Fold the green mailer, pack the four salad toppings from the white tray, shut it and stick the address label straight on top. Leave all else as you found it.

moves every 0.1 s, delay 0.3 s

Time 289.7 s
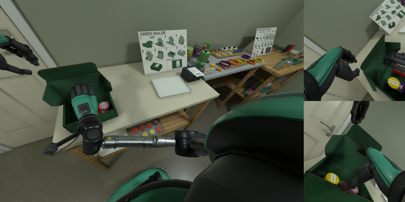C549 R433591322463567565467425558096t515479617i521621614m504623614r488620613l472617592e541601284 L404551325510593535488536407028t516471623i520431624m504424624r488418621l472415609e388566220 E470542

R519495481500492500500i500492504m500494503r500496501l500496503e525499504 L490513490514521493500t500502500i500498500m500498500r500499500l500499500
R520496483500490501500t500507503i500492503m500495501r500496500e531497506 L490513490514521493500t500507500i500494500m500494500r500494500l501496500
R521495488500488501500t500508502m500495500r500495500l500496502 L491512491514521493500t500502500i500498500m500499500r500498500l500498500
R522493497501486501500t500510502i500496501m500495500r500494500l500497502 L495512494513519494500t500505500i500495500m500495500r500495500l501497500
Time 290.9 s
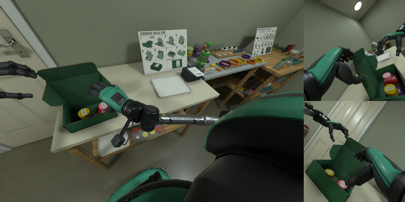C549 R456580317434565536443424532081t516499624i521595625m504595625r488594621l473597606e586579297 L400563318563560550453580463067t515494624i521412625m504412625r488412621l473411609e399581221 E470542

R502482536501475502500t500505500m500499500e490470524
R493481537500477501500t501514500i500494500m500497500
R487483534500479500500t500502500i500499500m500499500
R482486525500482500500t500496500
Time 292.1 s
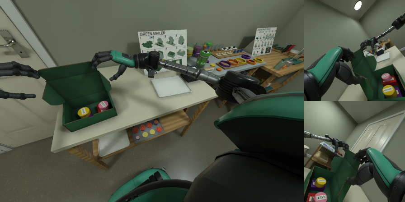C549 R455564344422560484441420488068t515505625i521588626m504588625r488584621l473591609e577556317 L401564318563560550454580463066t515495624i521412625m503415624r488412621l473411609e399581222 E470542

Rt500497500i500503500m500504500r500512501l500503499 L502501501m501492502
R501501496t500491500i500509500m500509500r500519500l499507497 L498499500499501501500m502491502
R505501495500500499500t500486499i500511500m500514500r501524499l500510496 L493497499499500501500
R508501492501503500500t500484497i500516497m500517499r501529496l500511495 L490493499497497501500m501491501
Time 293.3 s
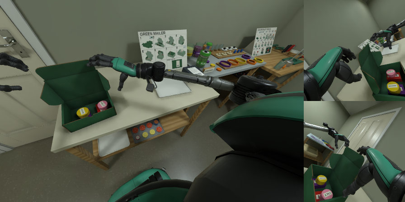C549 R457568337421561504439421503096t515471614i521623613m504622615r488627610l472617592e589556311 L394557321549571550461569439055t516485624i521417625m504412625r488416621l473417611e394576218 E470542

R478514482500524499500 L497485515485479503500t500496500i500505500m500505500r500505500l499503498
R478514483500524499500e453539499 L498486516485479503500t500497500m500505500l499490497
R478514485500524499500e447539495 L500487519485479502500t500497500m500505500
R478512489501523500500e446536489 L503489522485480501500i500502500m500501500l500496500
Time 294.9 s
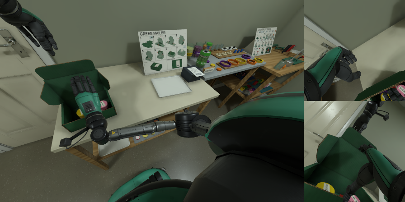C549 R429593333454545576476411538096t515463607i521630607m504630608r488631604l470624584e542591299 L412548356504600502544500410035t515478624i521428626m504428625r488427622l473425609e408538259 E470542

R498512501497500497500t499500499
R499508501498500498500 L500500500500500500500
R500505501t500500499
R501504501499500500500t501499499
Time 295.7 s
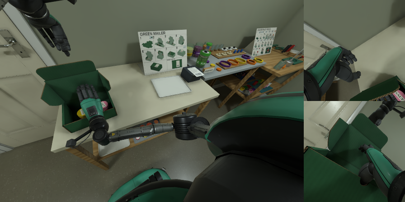C549 R428604335456553572472415546096t514466607i521630607m504630608r488631604l470624584e540593298 L418550360500600500546500411035t515478624i521428626m504428625r488427622l473425609e412538262 E470542

Rt503495497
hold
L499500501
Rt502495496
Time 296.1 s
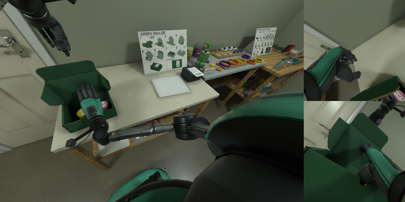C549 R428604334456554572472416546096t514466608i521630607m504630608r488631604l470624584e540593298 L418550360500600500546500411035t515478624i521428626m504428625r488427622l473425609e412538262 E470542

L499500500
Rt502495495
hold
R500504500501500500500t501495495 L500502499
Rt502494495 L501505497
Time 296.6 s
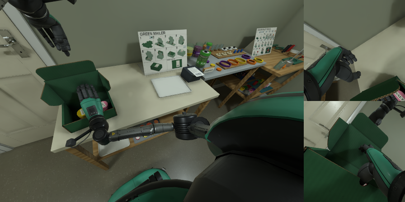C549 R428604335456554572472416546096t514465608i521630607m504630608r488631604l470624584e541593298 L418550360500600500546500411035t515478624i521428626m504428625r488427622l473425609e412538262 E470542

R500505501500500500500 L503508492
R500506502498500499500 L505511487
R500507502498500499500t502493494 L507512483
R500507502499500499500 L510510481
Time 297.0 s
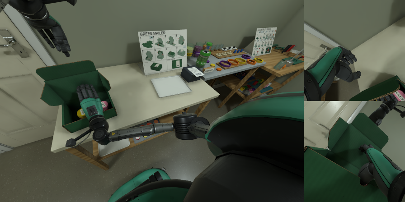C549 R428604335456554572472416546096t514465607i521630607m504630608r488631604l470624584e540592298 L418551359500600500546500411035t515478624i521428626m504428625r488427622l473425609e411539261 E470542

R500507501t502492493 L511508480
R500507501500500500500 L511507481
Rt502491493 L509507484
Rm500500501 L507506489t500501500
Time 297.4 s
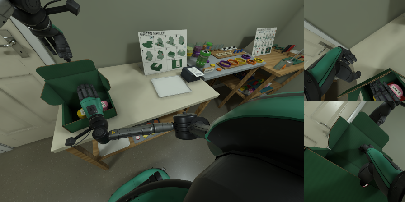C549 R428605335457557570470418549096t514465607i521630607m504631608r488631604l470624584e540592298 L420555352500600500546500411035t515478624i521428626m504428625r488427622l473425609e406545257 E470542

Rt503490492 L504505494
Rt503490491 Lt500504500
R500507502t504489490 Lt500506501
Rm501502500
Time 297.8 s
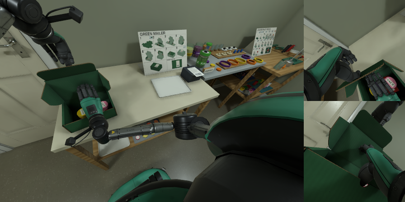C549 R427605335457557570471418548096t514465607i521630607m504629608r488631604l470624584e540592298 L424558345500600501546501411032t515475624i521428626m504428625r488427622l473425609e403549254 E470542

Rt504489490m500503500 Lt500507501
Rt504488489 Lt500507501
Lt500507501
Rt504487488m500504499 L501501499t500508501
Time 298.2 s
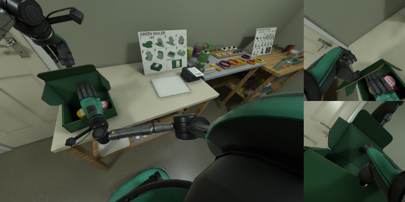C549 R427605335457556570471417548096t514465607i521630607m504629608r488631604l470624584e540592298 L424558345500600500546500411033t515476624i521428626m504428625r488427622l473425609e403549254 E470542

L503500496
Rm501505499 L505500492t500509501
Rt504488488m501506499 L506503489
Rm501507499 L507509488t500510501e494505492
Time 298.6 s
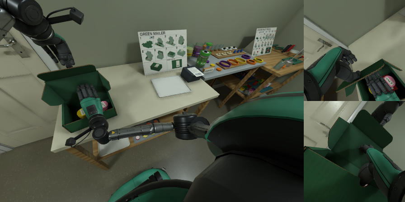C549 R427605335456556571471417548096t514465607i521630607m504628609r488631604l470624584e540592298 L425558345500600500546500411033t515476624i521428626m504428625r488427622l473425609e403550254 E470542

Rt503489489 L507514489
Rm501508497 L505518492499501499500t500512501
Rm501509497 L503519496
Rt502489489m501510496 L501516499t500512501
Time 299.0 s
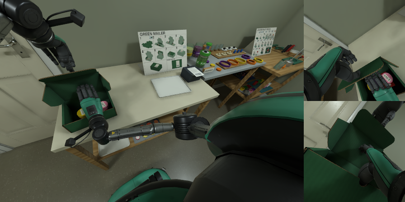C549 R428605335457556570471417548096t516463605i521630607m504627610r488630605l470624584e540593298 L427559340499600501547501411032t515475624i521428626m504428625r488427622l473425609e401552251 E470542

L500511500t500510501
Rm501509496
L499504501t500505500
Rm501508496 Lt500492499i500505499m500502500r500506500l500506500
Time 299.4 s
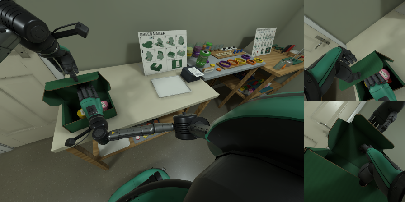C549 R427605335457557570470418549096t516463605i521630607m504630609r488631604l470624584e540593298 L428565338500600500546500411040t515483625i521428626m504428625r488427622l473425609e400555249 E470542

Rm501508495 Lt501483497i500509498m500504499r500507500
Rt501489489 L499504501500500500500t502474495i500513497m500506499l500505500
L500504501502499501500t502477494i499514496m500506498
L500504500506499503500t501491498i499510498m500504499
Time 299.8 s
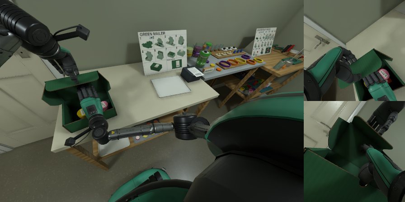C549 R427605335457558569470418549096t516463605i521630607m504630609r488631604l470624584e540593298 L428565338500600501546500411042t515484625i521428626m504427625r488430622l472428609e400555249 E470542

L500504499510499506500t499504502i500506499m500501500
L500505498513499508500t499512504i500501500m500499501
Rm501509495 L500507499515500509500t498516505i500495501m500499501r500496500l500497500
Rm501509496 L500509501516500510500t497522505i500492501m500497501r500493500l500494500
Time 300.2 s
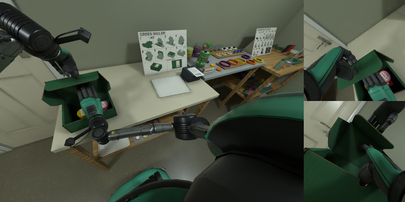C549 R427605335457558569470418549096t515463605i521630607m504630608r488631604l470624584e540593298 L428565338496599509547510412011t517460620i521436624m504432624r488434621l472431609e398557247 E470542

L499511502515500509500t497523504
Lt498521502
Rm501504498 L498505502503501502500t499515501
Rm501502499
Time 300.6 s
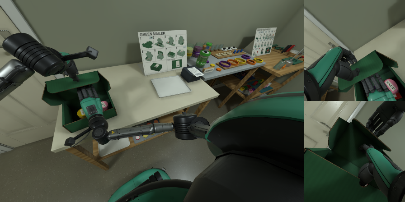C549 R427605335457558569470418550096t515463605i521630607m504633607r488631604l470624584e540593298 L428566338484594529546533417027t516472623i521430625m504429625r488429622l472427609e396560242 E470542

Rm500500499 L499503502t500504500
R499501501500500500500t501490490m500499500 L499501501t499500500m500500499
Rm500498501 Lt500498500
Rt500490490m500497502 Lt500496500
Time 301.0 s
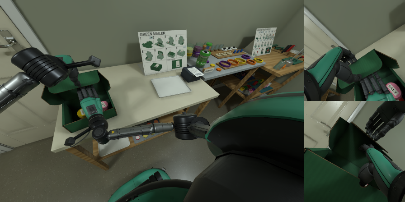C549 R427605335457558569470419550096t515463605i521630607m505636606r488631604l470624584e540593298 L428567338482592534544539419045t514488625i521428625m504428626r488427622l472425609e395562239 E470542

Rm500496503 Lt500495500
Rm500497502 Lt501493500m500501500
Rm500497501 Lt501492500
R500502501 L499502502501500501500t501492499m499502500
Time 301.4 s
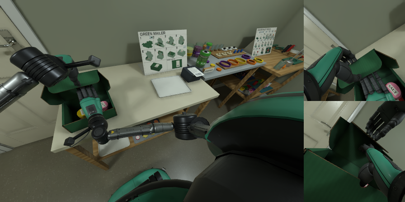C549 R427605335457559569470419550096t515462605i521630607m504633607r488631604l470624584e540592298 L428567338482592534544539419044t514486625i521428625m504427625r488427622l472425609e395562239 E470542

R501505502502500501500 L499506503504500502500t501493499
R501507503 L499509505507500504500t501495499m500501500
R501508503t500490490 L498511506510500506500
R501508503502500500500 L497512506510500506500
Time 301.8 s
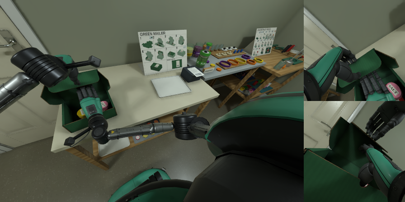C549 R427605335457558569470419550096t515462604i521630607m504630608r488631604l470624584e540593298 L428567338481592535544540419036t514480625i521428625m504428625r488427622l472425609e395562239 E470542

Rt499490490 L498511505506500504500
hold
L499507504500500500500t501502501i500504500
Lt501503501
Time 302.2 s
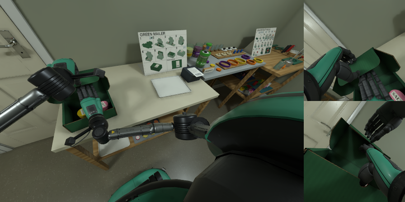C549 R427605335457558569470418549096t515463605i521630607m504630608r488631604l470624584e540593298 L426569341474584547541554426033t515475624i521425625m504428625r488427622l472425609e395565236 E470542

Lt501504501i500505500
R501508503 L499506502t501504501
Lt501504501i501505500
Li501506499
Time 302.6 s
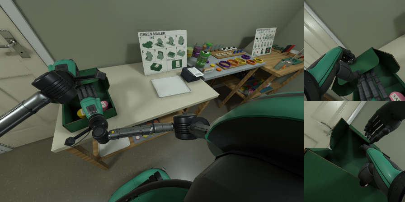C549 R427605335457558569470419550096t515463605i521630607m504630608r488631604l470624584e540593298 L426570341474583549541556427034t515476624i521425626m504428625r488427622l472425609e395566236 E470542

L499504502498500500500t500503500
L499501502496500499500
L499497502493500497500
L498492502490499494500t499501500i499502500
Rt498491490 L498487503487499493500
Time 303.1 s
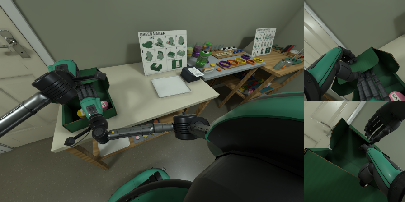C549 R427605335457558569470419550096t515463605i521630607m504630608r488631604l470624584e540593298 L426570341474583549540555427035t516479625i522428625m504428625r488427622l472425609e395566236 E470542

R501508503 L497484504485499492500i499497500
Rt498491491 L496483506483500490500i500497500e506479521
L495483508482500490500t498498499e508477523
L493484510483499491500e510478523
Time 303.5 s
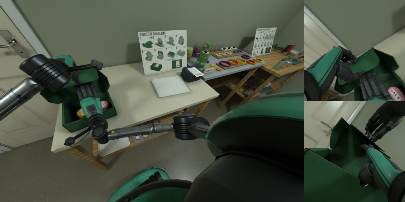C549 R427605335457558569470419550096t515463605i521630607m504630608r488631604l470624584e540593298 L427567340480591537544542421036t516481625i521431625m504428625r488427622l472425609e396563240 E470542

L493487511486499492500t498497499e511481520
Rt499491491 L494490510489500493500t499497500
L495492508493500495500t499497500
Rt499491491 L496496506496500498500t499497500
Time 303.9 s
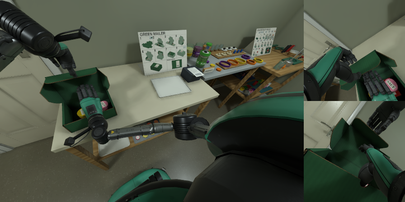C549 R427605335457558569470419550096t514463605i521630607m504630608r488631604l470624584e540593298 L426560342493599513548515413037t515481624i521428625m504428625r488427622l472425609e400554249 E470542

Lt500497500
L499500502t500497500
L499501501500500500500
hold
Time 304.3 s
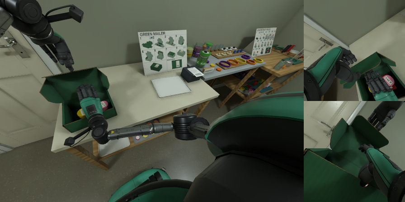C549 R427605335457558569470419550096t514463605i521630607m504630608r488631604l470624584e540593298 L425557344500600500548500412036t514479624i521428625m504428625r488427622l472425609e403549254 E470542

hold
R501505503 L495500500501502500500
R501502503502500500500 L491498497503504501500t501500500i500497500m500498500r500498500l500498500
R501497501501499500500t499491491 L483495492505509502500t500502500m500497500r500497500l500497500
R501490499501498500500t499497498i500498502m500498502r500498502l501497503 L477492488507513502500m500498500r500499500l500498500
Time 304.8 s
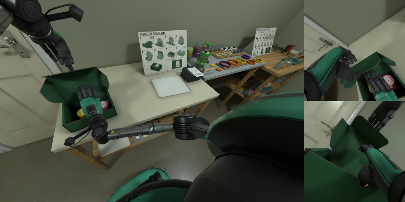C549 R427605335457558569470419550096t515463605i521630607m504630608r488631604l470624584e540593298 L425557344500600500548500412035t515478624i521428625m504428625r488427622l472425609e403549254 E470542

R502485497501498500500t500504505i500495505m500495505r500495504l501497504 L470490483509518502500t500505500i500496500m500495500r500496500l500496500
R502483496500499499500t501505506i500495505r500495504l501496504 L467488480511520503500t500503500i500499500m500498500r500499500l500499500
R503484494499500499500i500494505m500495504r500495504l501497503 L467490480513521502500t500506500i500495500m500495500r500495500l500495500
R504485494498500499500t500505504i500493505m500495504r500496504l501496504 L471494482513521501500t500502500i500499500m500499500r500499500l500498500
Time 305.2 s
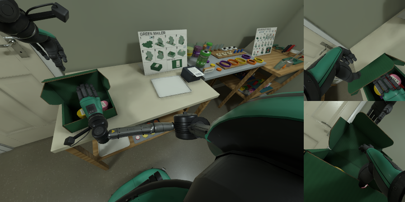C549 R428603334457559568468419550096t514463605i521629608m504629609r488630605l470622587e542592298 L417554340498600509534509407039t515480624i521425625m504426625r488425622l472423609e395552243 E470542

R505486494497500498500t500509507i500493505m500495504r500496504e502497505 L477500484513520499500t500505500i500495500m500496500r500495500l500495500
R505485495496500497500t500510507i500494504m500494505r500494505l500496504 L482504487513520497500t500502500i500498500m500499500r500499500l500499500
R505485494496500497500t500509506i500494504r500494504l500495504 L486508489514520495500t500504500i500496500m500496500r500496500l500496500
R505485493495500497500t500507504i500495504m499493505r500493505l500495504 L488510490514520494500t500502500i500499500m500498500r500499500l500499500
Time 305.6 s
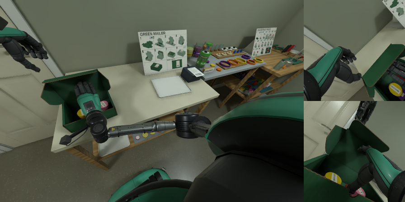C549 R429597332457561567467421551096t515468611i521622614m504624614r488624610l472618591e542592299 L405550334500597526508525404048t515485624i521422625m504421625r488421622l472419609e388556230 E470542

R508487491496498498500t500505502i501495503r500494504l500495504 L489512490514520494500t500504500i500496500m500496500r500496500l500496500
R511488489497497498500t500505502i501493504m500493504r500493504l500495504 L488512491514520494500t500502500i500498500m500498500r500498500l500499500
R515491486498495498500t500506503i500493504m500494503r499494503l500495504 L489512492514520494500t500504500i500496500m500496500r500496500l501498500
R517493483499494499500t500507503i500494503m500493503r499494503l500495504e520496505 L490512492514520494500t500502500i500498500m500498500r500498500
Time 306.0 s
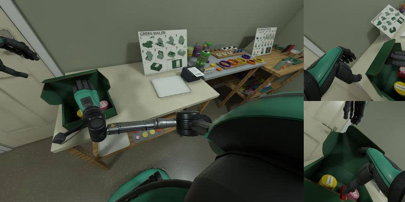C549 R431591329460567563464425556096t515479619i521615619m504617619r488617616l472612597e543591300 L399552330516589543483545412055t515488625i521418625m504418625r488418622l472415609e386563216 E470542

R519494482500492500500t500507503i500494502r500495502l500494504 L491512493514520494500t500504500i500497500m500497500r500496500l500497499
R520494483500491501500t500504502i500495502m500494502r500494501 L491512493514520494500t500502500r500498500
R521495490500489501500t500507502i500498501m500496501 L497512496512517495500t500503500i500497500m500497500r500497500l500497499
R522494497500486501500t500503501i500496501m500494500r500494500l501497502 L503511500510514497500i500498500m500498500l500498500
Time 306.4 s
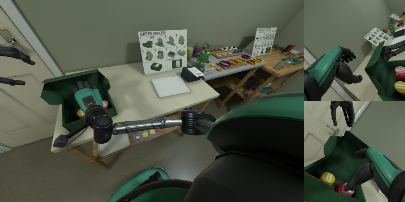C549 R437587322456569557458428555096t515487622i521606624m504608624r487608621l472605602e551589302 L394557326540574553464566435062t515492625i521415625m504415625r488414622l473413609e391572216 E470542

R523492507501483501500t500506501i500495501r500494500l501497502 L508509504506510498500r500499500
R523490516501480502500i500495500m500495500r500494500 L510507505503506499500
R523489523502479503500i500496500m500495500r500494500l500497502 L508505504
R523489526502477504500t501503499i500495499m500495500r500494500l500495502 L505502503
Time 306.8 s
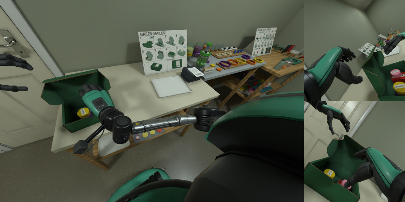C549 R445585318448569550451427548095t515493624i521602625m504602625r487602621l472601604e564585304 L393561325556563554457578455067t515494625i521412625m504412625r488411622l472409608e394574222 E470542

R523489527501477503500t500507500m500495500r500494500 L502500501500500500500
R523488528501477503500t500506499i500496500m500495500r500495500l500498501 L501500500
R518487530501477503500t500503499i500495500m500495500l500497502
R511488533501477502500t500502499m500495500
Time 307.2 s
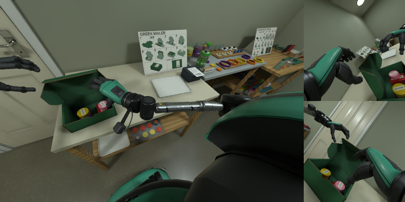C549 R454580325432565534442424530083t515497625i521595626m504596625r488594621l473596607e585569306 L396563327559560553455580460068t515495625i521412625m504412625r488411622l472409609e396575225 E470542

R502485536500477502500t500503500m500499500e483498514
R494483538500478502500t500513500i500493500m500496500
R487483537500479501500t500501500i500499500m500499500
R481484534500481500500t500498500i500501500
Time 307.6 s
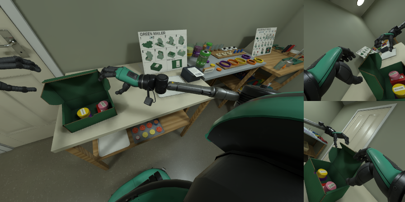C549 R461574337422562511438422509071t515503624i521589625m504590625r488590621l473591608e592560306 L397563327559560553455580460068t515495625i521412625m504412625r488411622l472409609e396575225 E470542

R479488526500485500500m500501500
R480492517499489500500
R484497507500494500500
R489499501500498500500
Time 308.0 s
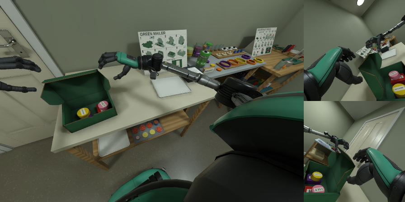C549 R456566353422560485441420488066t515507624i521587625m504588625r488590621l473591608e571560318 L397563327559560553455580460068t515495625i521412625m504412625r488411622l472409609e396575225 E470542

R494500499
R498500499500500500500
hold
hold
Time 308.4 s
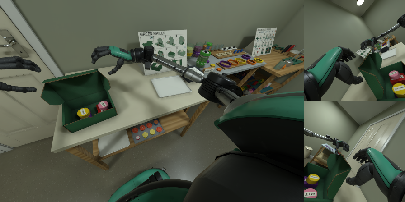C549 R450565356423560478442420484068t515506624i521588625m504588625r488590621l473591608e563560321 L397563327559560553455580460068t515495625i521412625m504412625r488411622l472409609e396575225 E470542

R499500498 L503500500
R497501496 L506501501
R494502492 L510502501
R491503489 L514503502
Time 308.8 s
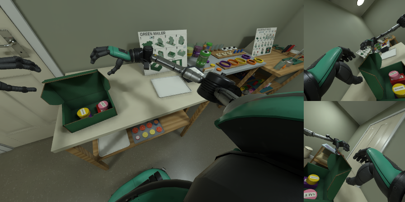C549 R450565356423560478442420484068t515506624i521588625m504588625r488590621l473591608e563560321 L397563327559560553455580460068t515495625i521412625m504412625r488411622l472409609e396575225 E470542

R489504486 L518503502
R488506485 L520504502
R491508485 L519507499
R494511485 L517510497t501499500
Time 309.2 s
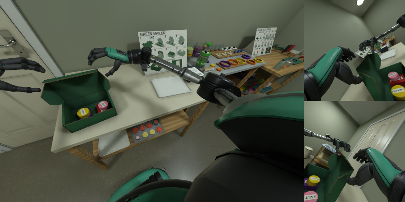C549 R447566353423560478442420484068t515506624i521588625m504588625r488590621l473591608e562561320 L401564327559560553455580460068t515495625i521412625m504412625r488411622l472409609e397577224 E470542

R499513486500499500500 L514513494
R503514486 L512514491
R506512488 L509512489
R506509488t501501500 L507509489
